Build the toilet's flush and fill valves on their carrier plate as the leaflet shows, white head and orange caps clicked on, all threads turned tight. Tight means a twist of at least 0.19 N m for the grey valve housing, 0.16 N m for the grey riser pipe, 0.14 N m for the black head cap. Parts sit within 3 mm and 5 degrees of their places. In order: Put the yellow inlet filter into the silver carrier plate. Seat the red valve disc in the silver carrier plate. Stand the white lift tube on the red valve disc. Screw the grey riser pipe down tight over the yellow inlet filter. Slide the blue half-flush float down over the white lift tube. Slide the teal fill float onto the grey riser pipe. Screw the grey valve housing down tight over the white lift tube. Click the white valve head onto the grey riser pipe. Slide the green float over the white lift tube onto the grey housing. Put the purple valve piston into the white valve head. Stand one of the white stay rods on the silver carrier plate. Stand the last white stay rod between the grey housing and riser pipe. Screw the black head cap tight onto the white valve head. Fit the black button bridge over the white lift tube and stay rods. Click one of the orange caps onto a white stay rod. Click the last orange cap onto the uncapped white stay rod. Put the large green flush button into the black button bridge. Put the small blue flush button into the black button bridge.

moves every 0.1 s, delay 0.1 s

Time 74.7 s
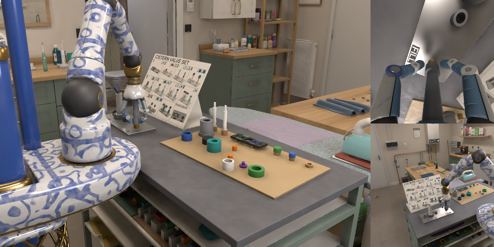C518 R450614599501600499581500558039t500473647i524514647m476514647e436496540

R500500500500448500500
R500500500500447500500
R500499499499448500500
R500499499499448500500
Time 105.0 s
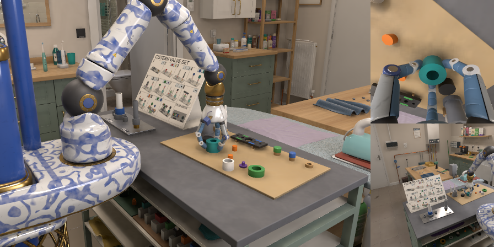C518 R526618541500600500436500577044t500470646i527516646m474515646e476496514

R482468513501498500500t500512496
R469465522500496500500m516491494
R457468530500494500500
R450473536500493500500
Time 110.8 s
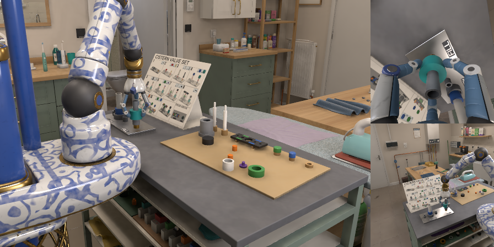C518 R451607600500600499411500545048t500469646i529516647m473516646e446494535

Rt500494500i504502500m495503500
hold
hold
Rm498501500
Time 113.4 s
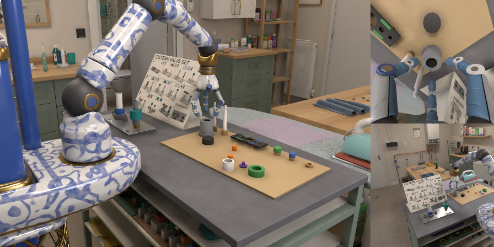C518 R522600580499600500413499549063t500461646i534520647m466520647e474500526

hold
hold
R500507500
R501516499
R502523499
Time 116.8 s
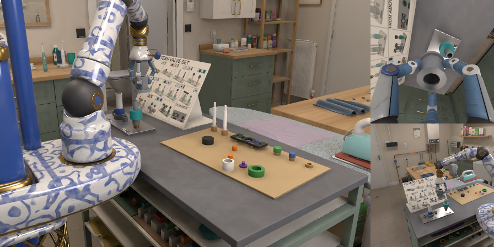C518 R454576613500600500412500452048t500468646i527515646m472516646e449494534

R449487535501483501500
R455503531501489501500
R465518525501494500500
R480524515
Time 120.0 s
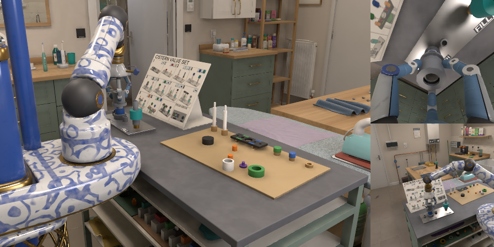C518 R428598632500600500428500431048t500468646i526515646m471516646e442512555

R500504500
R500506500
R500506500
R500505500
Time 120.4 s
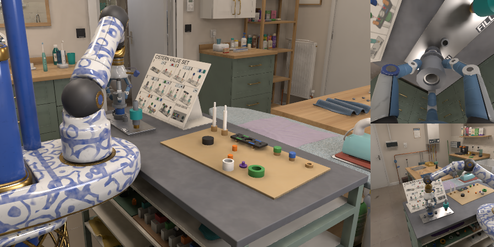C518 R428600632499600501428500431048t500468646i526515646m471516646e442512555

R500505499
R500506499
R500506499
R500505500
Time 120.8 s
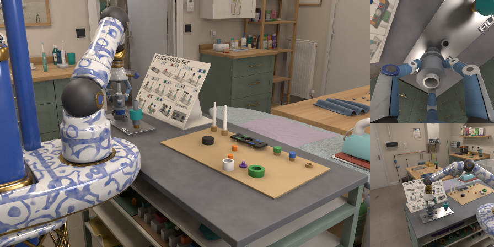C518 R428603632499600501428500431048t500468646i526515646m471516646e443513555

R500505500
R500505500
R501505499
R500505499
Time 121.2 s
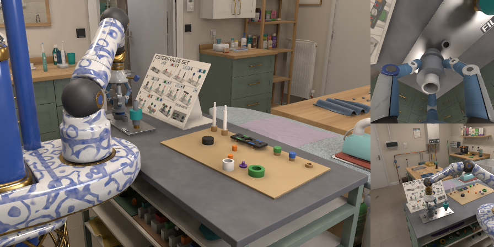C518 R428605632499600501428500431048t500468646i526515646m471516646e443514556

R500505500
R500505500
R500505500
R500506500
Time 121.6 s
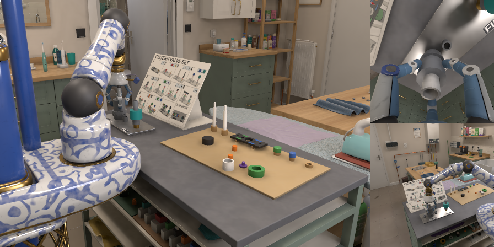C518 R428608632499600501428500431048t500468646i526515646m471516646e443515556

R500506500
R500504500
R500499500
hold
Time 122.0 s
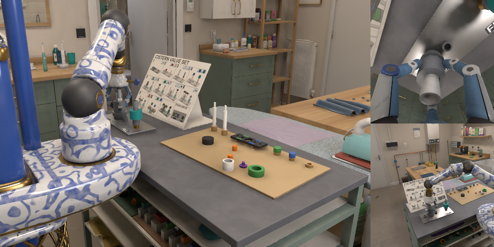C518 R428609632499600501428501431048t500468646i526515646m471516646e443515557

R500500500
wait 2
Rt500516494i481489492
R500500500500505500500t500520492i477486489m525485488
R500501500500518500500t500521492i475486489m527484487
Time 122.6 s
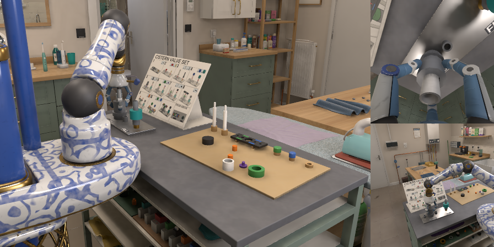C518 R428609632499600501428500431048t500468646i526515646m471516646e443515557

R499501500500532500500t500521491i475486488
R499501499500544500500
R499501500500551501500
R498501500500553501500
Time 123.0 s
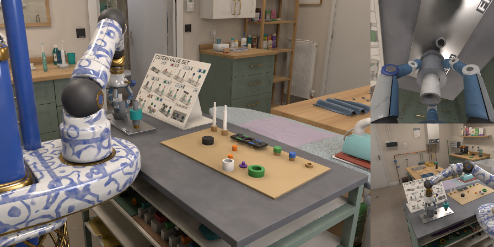C518 R428609632500600501406501466047t500468646i527515646m472516646e440514557

R498501500500554500500
R498501500499554500500
R498501500500553501500
R498501500500554501500
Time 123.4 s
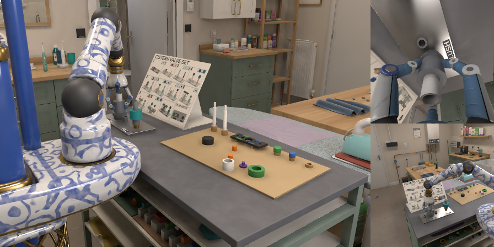C518 R428609632501600501409501542047t500468645i527514646m472516646e434514557

R498501500500553500500
R498501501499553500500
R498501501500553500500
R498501501500553500500i475487489m526483487
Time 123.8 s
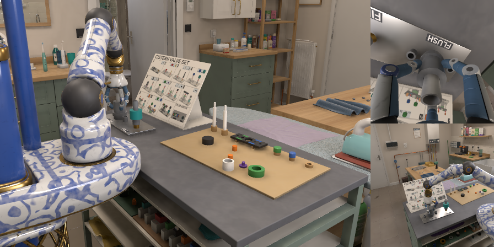C518 R428609632502600499465501594047t500468645i526514646m472516646e429514557

R498501501500554501500
R499501501500554501500e486504501
R499501501500554500500
R499502501500553500500
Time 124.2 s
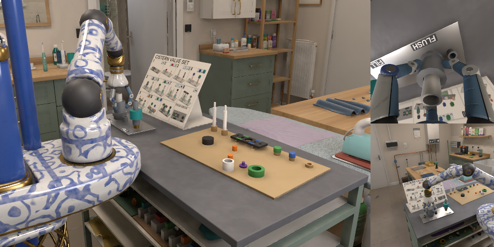C518 R428609633501600498541501591047t500468645i526515646m471516646e424516558

R499502501500553501500
R499501501500553501500
R499502500500553500500
R499502500500554500500
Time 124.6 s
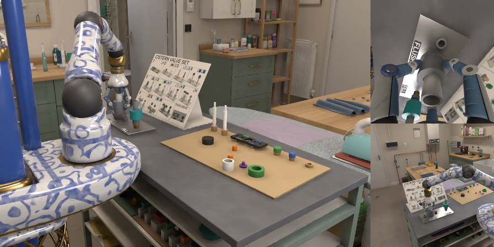C518 R428609633500600498593501537047t500468645i526515646m471516646e420517558

R500502500500554501500
R500502500500554501500
R500502500500553501500
R499502500499553501500
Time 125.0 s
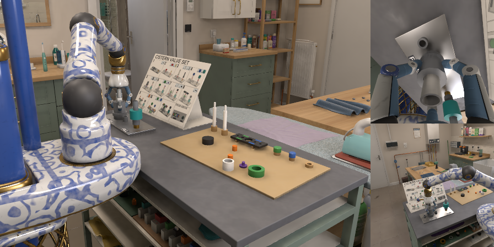C518 R428609633499600498592500460047t500469645i526515646m472516646e416518558

R499502499500549501500
R499502499500541500500e488504499
R499502500500529500500t500512496i485492494m515490494
R499502500t500501500i498499500m501499500
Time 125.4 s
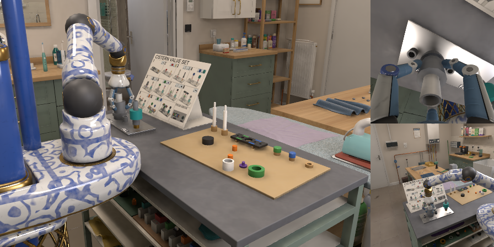C518 R429609632499600499545500411047t500468645i526515646m472516646e412519558

Rt500499500i500501500m499500500
R499502500500498500500t500498500i500501500m498500500
R499502500500491500500t500498500i501501500m498500500
R499501500500480500500t500498500i501501500m498501500
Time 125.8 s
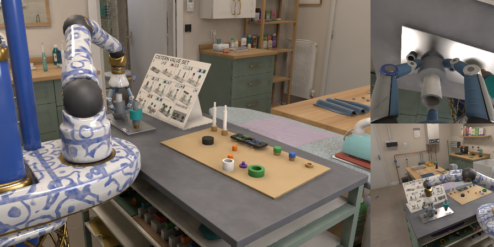C518 R428609633499600499534500406051t500467646i528517647m470518646e411520558

R499500500500467500500t500498500i502500500m498501500
R500499501500455500500t500499500
R500499501500449500500
R500499500501447500500t500501500
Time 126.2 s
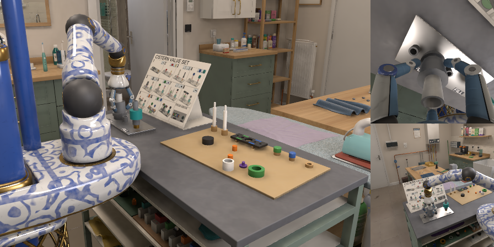C518 R428610633499600498571500430056t500464646i530518647m468518646e413519558

R499500500501446500500t500499500i502501500
R499500500500446500500
R500500500500446500500t500498501
R500499499500446500500i501501500m500501500
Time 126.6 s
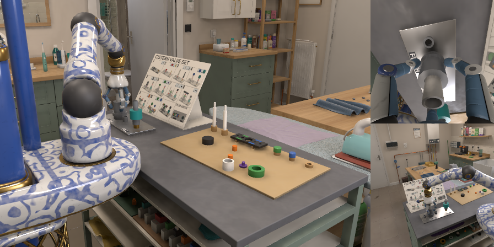C518 R428610633500600498600500501057t500464646i532518647m468518646e418518558

R500499499501446500500
R500499500501446500500e507496499
R500500499500446500500
R500500499500447500500
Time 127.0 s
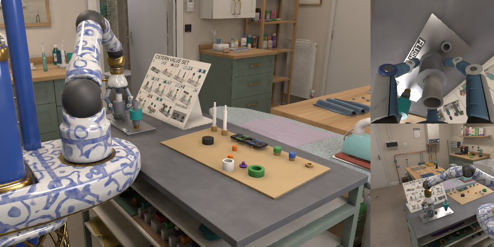C518 R428610633501600499569500572059t500463647i533519647m468519646e422516558

R500500500500446500500
R500499500500446500500
R500499500500446500500
R501499499500446500500
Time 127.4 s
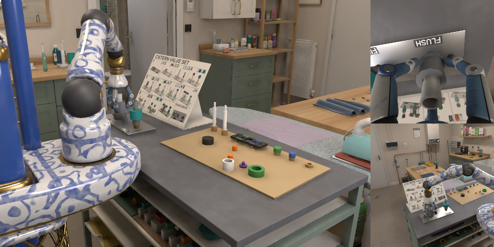C518 R428610633501600499498501600059t500463647i533519647m468519646e427515558

R501500499500446500500
R500500500500446500500
R500500500500447500500
R501499500500446500500
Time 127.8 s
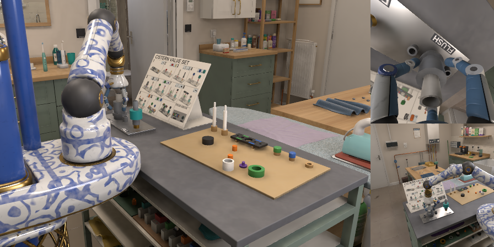C518 R428610632501600499428501569059t500463647i533519647m468519646e433515558

R501500499500450500500t500499500
R500500500500458500500
R500500500500471500500t500505500i495497500m504497500
Rt500505500
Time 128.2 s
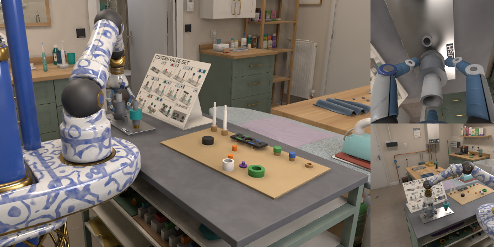C518 R428610632500600499400500505060t500462647i533519647m468519646e438516558

Rt500505500
Rt500500499i499500500m504498500
R500500500500501500500t500499500m504498500
Rt500501500i499499500m501500500
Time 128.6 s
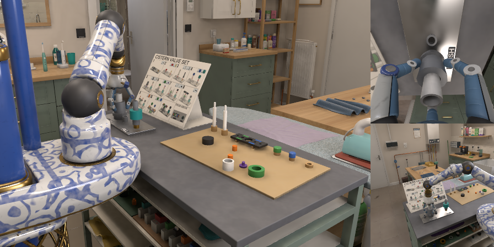C518 R428610632500600499400500494052t500465646i529517647m472516647e438516558

Rt500509498i489493496m509495497
Rt500518495i479488491m519489492
Rt500523491i471484485m527484486
R500499500500507500500i472484486
R500499500500520500500
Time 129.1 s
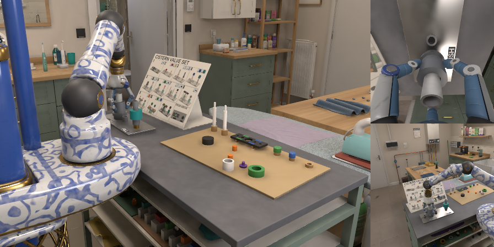C518 R428610632500600499400500495047t500468646i527517646m474515646e438516558

R500499500500534500500
R499499499500547500500
R499499499500554500500
R499500500500557501500
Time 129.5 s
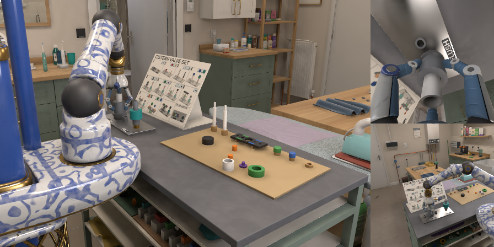C518 R428610632500600499412501548047t500468646i527517646m474515646e435515558

R499500500500557501500e484499499
R499499499500557500500
R499500499500558500500
R499500500500558501500
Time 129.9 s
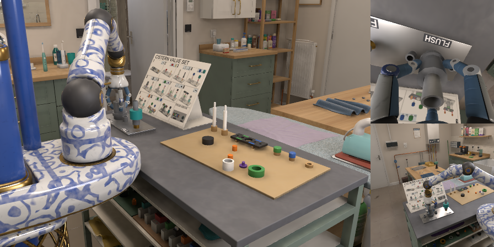C518 R428610632501600499476501597047t500468646i527517646m473515646e429515557

R498500500500557501500
R498500500500556500500
R498500500500557500500i475483487m526486487
R498500500500557501500
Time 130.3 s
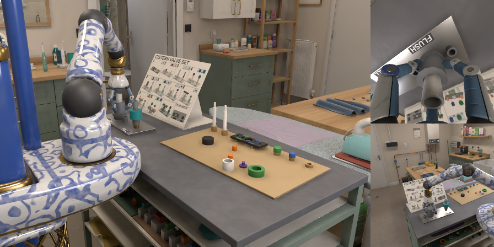C518 R428610632501600499556500583047t500468646i527517646m473515646e424515558

R498500500500557501500
R498500500500557500500
R498500500500557500500
R498500500500557500500
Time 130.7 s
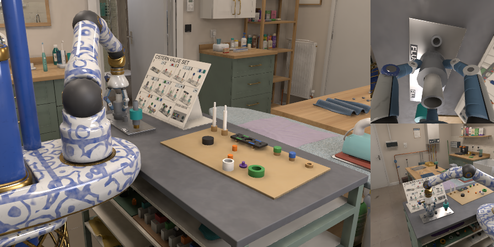C518 R428610632501600499599500514047t500468646i527517646m473516646e419516558

R498500501500553500500e485506500
R498500501500544500500
R498500501501531500500t500512496i485490494m515491494
Rt500501500i498499500m502499500
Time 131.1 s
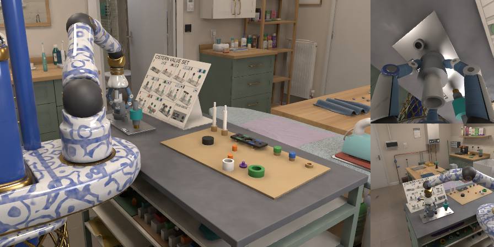C518 R428610632501600499584499446047t500469646i527517646m474516646e414518558

R499500501500502500500t500499500i501500500m499500500
R499500501500497501500t500498500i501500500m499500500
R500501500500491501500t500497500i501500500m499500500
R500500500500479500500t500497500i501500500m498500500
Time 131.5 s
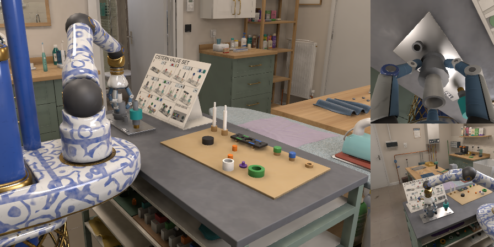C518 R428610632500600499582500443052t500467646i530519647m472518647e413519558

R500500500500466500500i502500500m498500500
R500500500500453500500i502500499m498501499
R501500500501446500500i501500499
R501499500501444500500
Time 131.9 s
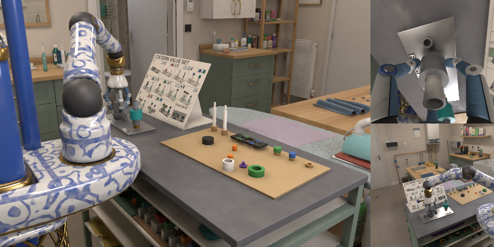C518 R428610632500600499600500494056t500465646i532519646m469518646e416517558

R501499499500443500500
R500500500500443499500t500499500m499500500
R500500500500443499500
R500499500500444500500t500498501i501500501m499500501
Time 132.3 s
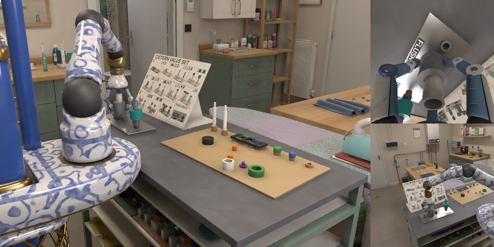C518 R428610633501600500572500569057t500464646i532519646m468519646e422516557

R501499500500444500500
R501500500500443500500t500499500
R500500499500443500500e510500501
R500499500500443500500
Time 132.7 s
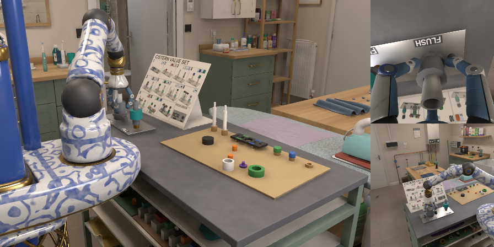C518 R428610632500600500498500600060t500462647i533519647m468519647e427515557

R500499500500444500500
R501500500500444499500
R500500500500443499500
R499500500500444500500
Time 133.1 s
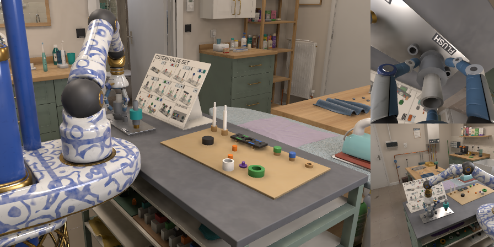C518 R428610632500600500425501566060t500462646i533519647m468519647e432515557

R500500500500448500500
R501500499500456500500
R500499499500470500500t500504500i495497500m504497500
R500499500500486500500
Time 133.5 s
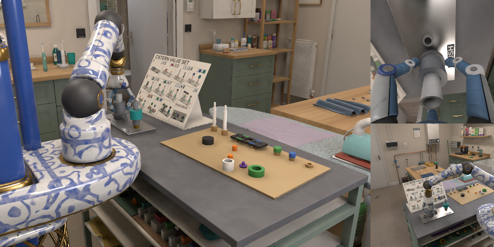C518 R428610632500600499400500502059t500462646i533519647m468519647e437516558

R500500500t500504500i495497500m504497500
R500500500500501500500t500499500i495497500m504498500
R500500500500502500500i500499499m504498500
Rt500504499i495497498m505498498
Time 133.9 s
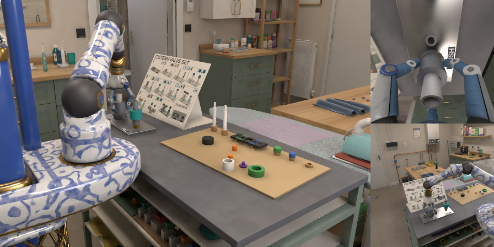C518 R428610632500600499400500496052t500465646i529517647m472516647e438516558

Rt500513496i484491493m515492494
Rt500521493i474485488m524486488
Rt500522492i472484486m526484486
R500499500500506500500
R500499500500518500500m526485487
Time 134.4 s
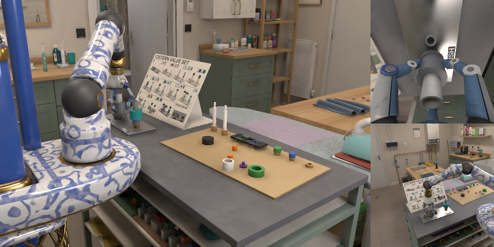C518 R428610632500600499400500497047t500467646i527516646m474515646e438516558

R500499500500531500500
R500500500500542500500
R500500500500549500500
R500500500500552500500
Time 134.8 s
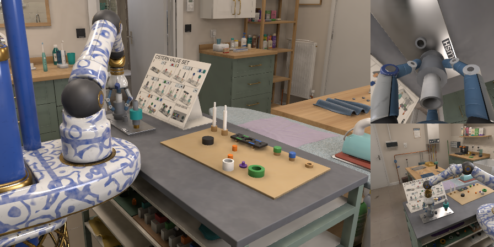C518 R428610632500600499411501545047t500467646i527515646m474516646e435516558

R500500499500553500500
R499500499500552501500
R499500499500552501500e485499499
R499500499500552500500
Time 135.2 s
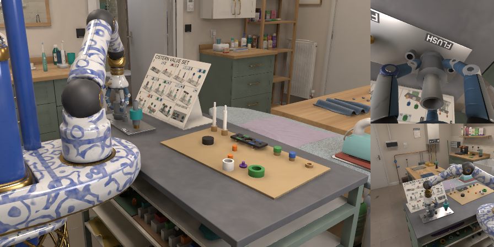C518 R428611633500600499466501594047t500467646i527515646m474516646e431515558

R499500499500552500500
R499500499500552500500
R499500500500551500500
R498500500500551501500
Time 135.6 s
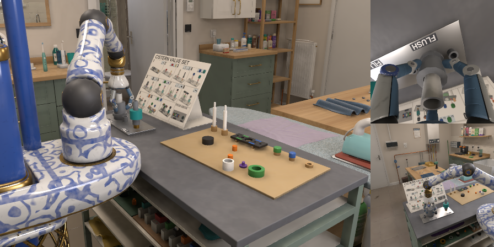C518 R428611632501600499541500591047t500467646i527516646m474516646e425515558

R498500500500552501500
R498500500500552500500
R498500500500552500500
R498500500501552500500i473485486m525484487
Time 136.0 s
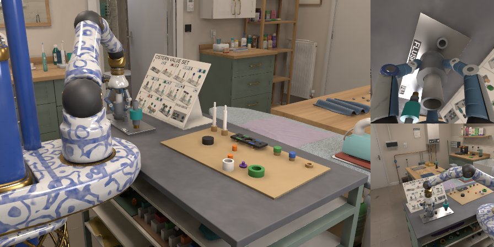C518 R428611632501600499592500538047t500468646i527516646m473516646e420516558

R498500500501548500500
R498500500500540500500
R498500500500532501500
R498500500500526501500
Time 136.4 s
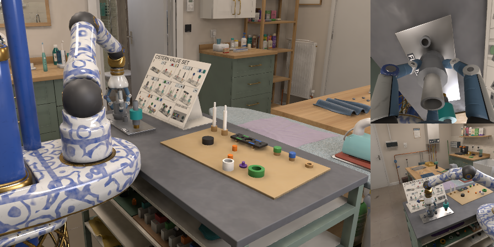C518 R428611632501600499597499475047t500468646i527516646m474517646e416517558

R498500501500523500500i472486487m525481487
R498501501500522500500
R499501501500519500500i470488487m523479487
R499500501500514500500
